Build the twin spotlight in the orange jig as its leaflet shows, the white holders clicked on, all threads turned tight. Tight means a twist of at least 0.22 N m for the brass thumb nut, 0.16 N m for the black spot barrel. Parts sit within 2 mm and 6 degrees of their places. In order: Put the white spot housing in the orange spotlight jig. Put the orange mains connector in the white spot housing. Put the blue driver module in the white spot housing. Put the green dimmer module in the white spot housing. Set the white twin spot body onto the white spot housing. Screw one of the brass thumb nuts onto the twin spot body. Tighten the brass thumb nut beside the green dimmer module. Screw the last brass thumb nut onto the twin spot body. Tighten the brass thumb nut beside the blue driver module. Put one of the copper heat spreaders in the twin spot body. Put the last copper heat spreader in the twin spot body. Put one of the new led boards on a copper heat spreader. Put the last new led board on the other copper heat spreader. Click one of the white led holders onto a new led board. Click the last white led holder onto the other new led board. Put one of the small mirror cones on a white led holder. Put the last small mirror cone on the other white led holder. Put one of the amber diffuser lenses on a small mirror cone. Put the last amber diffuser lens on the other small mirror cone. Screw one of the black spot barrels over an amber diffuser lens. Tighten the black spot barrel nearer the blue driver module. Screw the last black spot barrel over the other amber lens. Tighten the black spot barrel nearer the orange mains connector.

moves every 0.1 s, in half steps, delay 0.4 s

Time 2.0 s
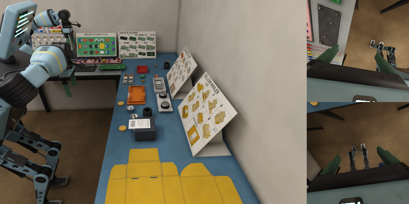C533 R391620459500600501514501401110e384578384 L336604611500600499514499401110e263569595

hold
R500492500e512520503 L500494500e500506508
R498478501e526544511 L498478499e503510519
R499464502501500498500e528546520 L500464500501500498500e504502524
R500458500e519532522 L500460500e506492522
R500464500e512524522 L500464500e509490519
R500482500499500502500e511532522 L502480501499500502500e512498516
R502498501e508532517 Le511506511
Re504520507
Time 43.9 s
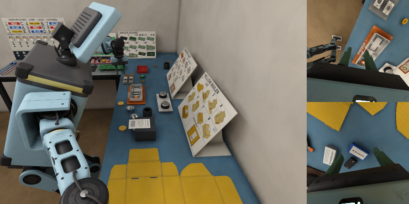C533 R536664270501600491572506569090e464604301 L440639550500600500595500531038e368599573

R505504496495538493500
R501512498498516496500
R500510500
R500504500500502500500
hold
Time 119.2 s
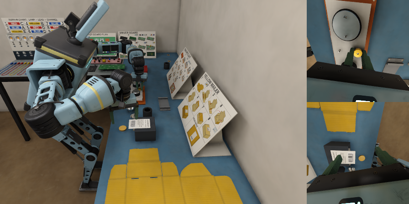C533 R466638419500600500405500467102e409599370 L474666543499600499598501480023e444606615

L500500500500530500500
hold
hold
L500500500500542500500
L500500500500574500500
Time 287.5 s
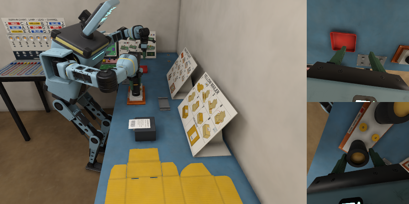C533 R469652527500600500552500585065e441604455 L479639640500600500495500400069e426598695

R500500500500382500500
R500500500500382500500
R500500500500382500500
R500500500500384500500
R500500500500382500500
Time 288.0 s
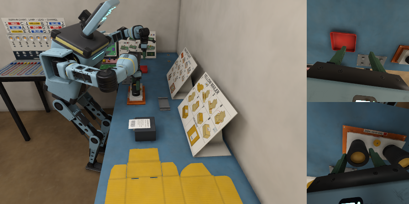C533 R469651527501600500448500585065e441603455 L479639640500600500495500400069e426598695

R500500502500382500500e500494500
R500500502500382500500
R500500500500382500500
R500500500500382500500
R500500500500382500500
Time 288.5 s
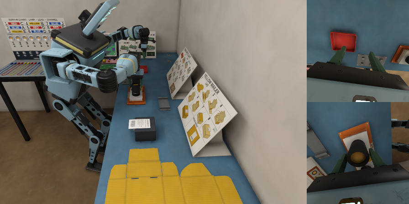C533 R469651527501600500400501492065e441604455 L479639640500600500495500400069e426598695

R500500500500382500500
R500500500500384500500
R500500500500382500500
R500500500500382500500
R500500500498382500500
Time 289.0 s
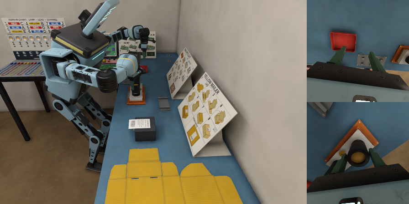C533 R469651527501600501462501408065e441604455 L479639640500600500495500400069e426598695

R500500500498384500500e502492502
R500498500500410500495
R500498498500456500500
R500500500500488500495
R500502500
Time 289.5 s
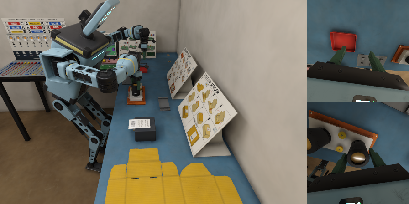C533 R469651527500600500566500425065e441605455 L479639640500600500495500400069e426598695

R500502500500500500495
hold
R500502500500526500500
R500502500500574500500
R500502500500606500500
R500502500500616500500
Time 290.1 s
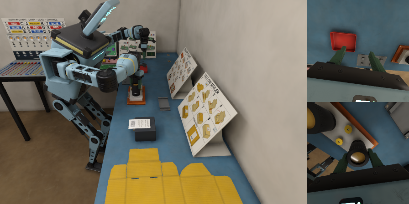C533 R469651527500600500585500448058e441603455 L479639640500600500495500400069e426598695

R500502500500618500500e500496500
R500502502500618500500
R498502502500618500500
R498502502500618500500
R500502502500618500500
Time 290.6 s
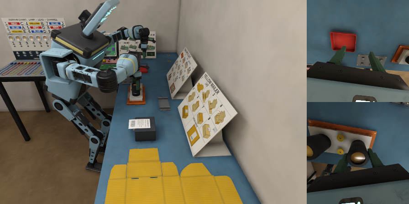C533 R469651527500600500533500406058e441604455 L479639640500600500495500400069e426598695

R500502502500616500500
R500502502500616500500e500496500
R500502502500618500500
R500502502500618500500
R500502504500618500500
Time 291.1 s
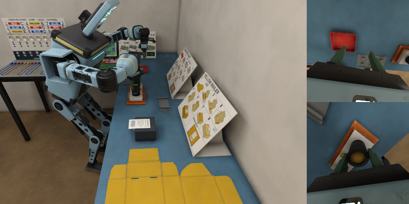C533 R469651526500600500430500428058e441604455 L479639640500600500495500400069e426598695

R500502504500618500500
R500502502500618500500e500496500
R500502502500618500500
R502502502500616500500
R502502502500616500500
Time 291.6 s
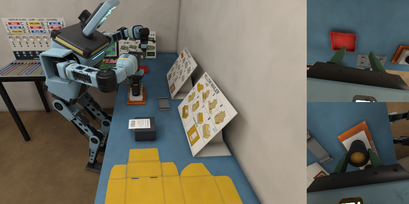C533 R469651526501600500404500529058e441604455 L479639640500600500495500400069e426598695

R502502502500618500500
R502502502500618500500
R502502500500618500500e500496500
R502502500500618500500
R500502500500618500500
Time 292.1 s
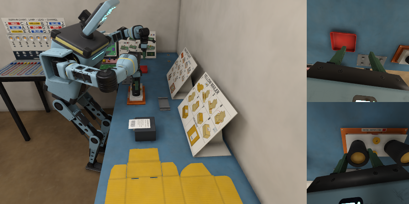C533 R469651527500600500482500598058e441604455 L479639640500600500495500400069e426598695

R500502500500618500500 L500500500
R500502500500618500500
R500502500500592500500
R500502500500546500500
hold
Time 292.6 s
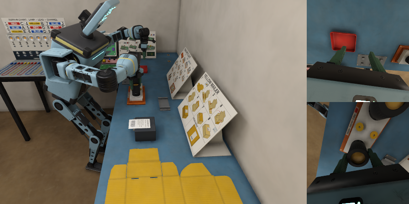C533 R469652527500600500580500560058e441604455 L479639640500600500495500400069e426598695

hold
R500502500500498500510
R500502498500498500507
R500500500500492500500
R500498500500452500500
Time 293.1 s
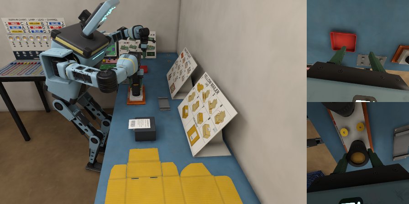C533 R469652527500600500600500501058e441604456 L479639640500600500495500400069e426598695

R500498500500406500500e500492500
R500500500500386500500
R500500500500382500500
R500502500500382500500
R500500500500384500500
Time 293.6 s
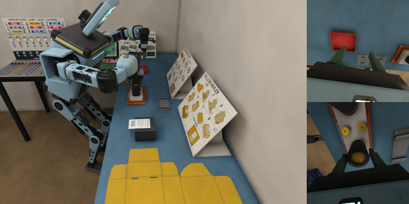C533 R469652527500600500599500516065e441604456 L479639640500600500495500400069e426598695

R500500500500382500500
R500500500500384500500
R500500500500384500500
R500500500500382500500e500494498
R500500500500382500500
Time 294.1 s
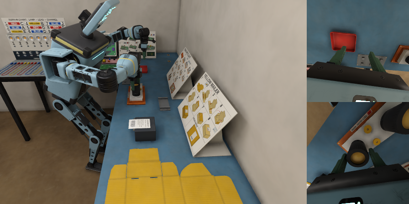C533 R469652527500600500532500595065e441604456 L479639640500600500495500400069e426598695

R500500500500382500500
R500498500502382500500
R500500500502384500500
R500500500500384500500
R500500500500382500500
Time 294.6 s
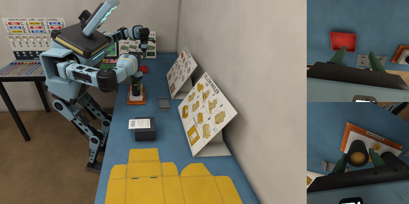C533 R469652527501600500430501572065e442604455 L479639640500600500495500400069e426598695

R500500500500380500500e500494500
R500500500500382500500
R500500500500384500500
R500502500500384500500
R500500500500382500500
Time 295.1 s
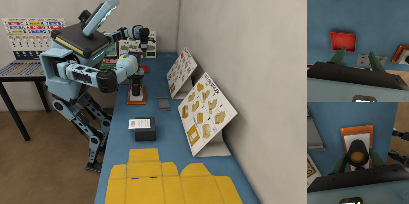C533 R469652527501600501405501470065e441604455 L479639640500600500495500400069e426598695

R500500500500380500500
R500500500500382500500
R500500500500382500500e500494500
R500500500500384500500
R500500500500392500495
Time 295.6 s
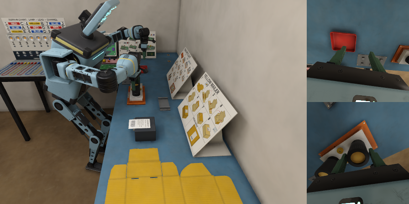C533 R469652527500600501483501401065e441604455 L479639640500600500495500400069e426598695

R500500500500430500500
R500500500500474500495
hold
R500500500500500500495
hold
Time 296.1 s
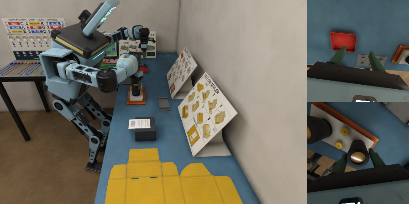C533 R469652527500600500579500438060e441604455 L479639640500600500495500400069e426598695

R500500500500510500500
R500500500500550500500
R500500500500592500500
R500500500500612500500
R500500500500618500500e500496500
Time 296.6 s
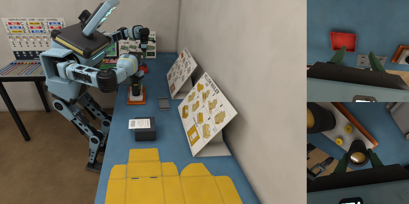C533 R469652527500600500585500447058e441604455 L479639640500600500495500400069e426598695

R500500500500618500500
R500500500500618500500
R500500500500618500500
R500500502500618500500
R500500502500618500500e500494500
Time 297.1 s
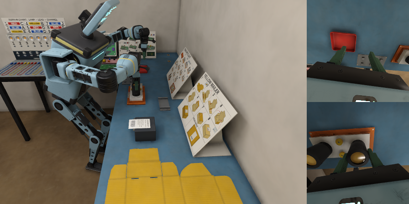C533 R469652527500600501512501401058e441604455 L479639640500600500495500400069e426598695

R500500502500618500500
R500500502500618500500
R500500502500618500500
R500500502500616500500
R500500502500618500500e500498500
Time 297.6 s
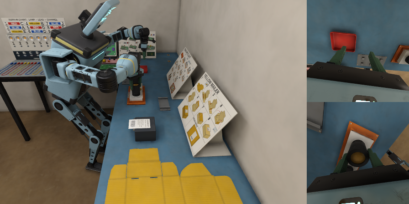C533 R469652527501600500417501444058e441604455 L479639640500600500495500400069e426598695

R500500502502618500500
R500500502502618500500
R500500502500618500500
R500500502500618500500e502496502
R500500502500618500500
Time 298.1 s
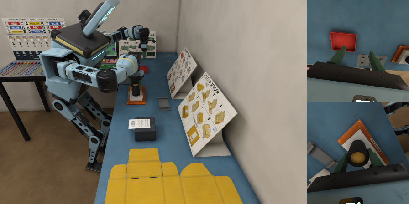C533 R469652527501600500413501549058e441604455 L479639640500600500495500400069e426598695

R500500502500616500500
R500500500500618500500
R500500500500618500500
R500500500500618500500e500496500
R500500500500618500500
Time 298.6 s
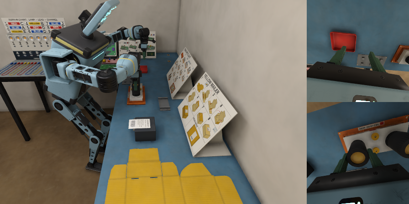C533 R469652527501600500504500600058e441604455 L479639640500600500495500400069e426598695

R500500500500618500500
R500500500500610500500
R500500500500568500500
R500500500500526500500
hold
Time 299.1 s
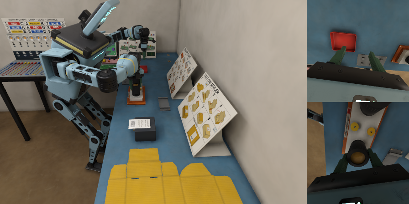C533 R469652527500600500591500542058e441604455 L479639640500600500495500400069e426598695

hold
R500500500500498500510
R500500500500498500507
hold
hold
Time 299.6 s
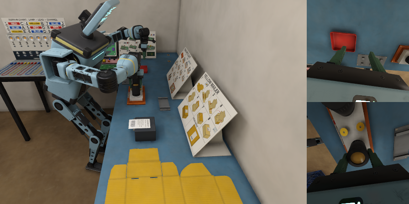C533 R469652527500600500600500501058e441604456 L479639640500600500495500400069e426598695

R500500500500492500500
R500500500500452500500
R500500500500408500500
R500500500500386500500
R500500500500382500500e500494500
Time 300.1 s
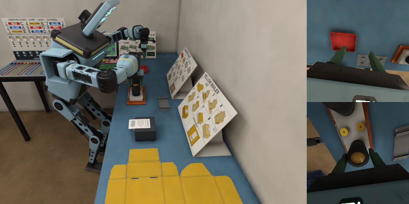C533 R469652527500600500600500502065e441604456 L479639640500600500495500400069e426598695

R500500500500382500500
R500500500500382500500
R500502500500384500500
R500500500500384500500
R500500500500382500500
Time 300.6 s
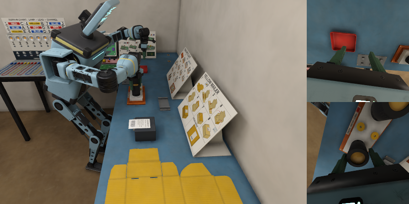C533 R469652527500600500561500580065e441604456 L479639640500600500495500400069e426598695

R500500500500382500500
R500500500500382500500e500494500
R500500500500382500500
R500500500500382500500
R500500500502390500495
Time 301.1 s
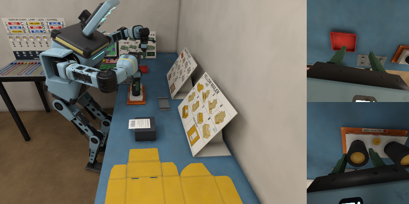C533 R469652527501600500457501590065e441604456 L479639640500600500495500400069e426598695

R500500500502432500500
R500500500500476500495
hold
R500500500500500500495
hold
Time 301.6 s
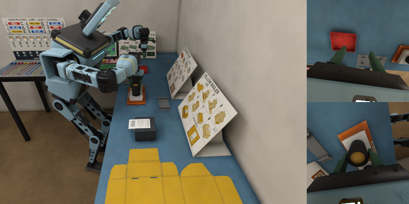C533 R469652527501600501400501509060e441604455 L479639640500600500495500400069e426598695

R500500500500508500500
R500500500500546500500
R500500500500588500500
R500500500500608500500e502494504
R500500500500610500500
R500500500500612500500
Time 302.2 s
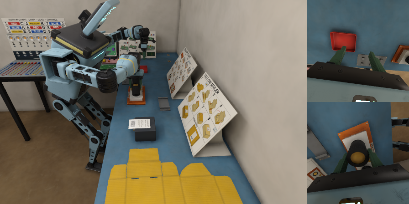C533 R469652527501600501401501511057e441604455 L479639640500600500495500400069e426598695

R500500500500612500500
R500500502500612500500
R500500502500610500500
R500500500500612500500e500496500
R500500500500604500500
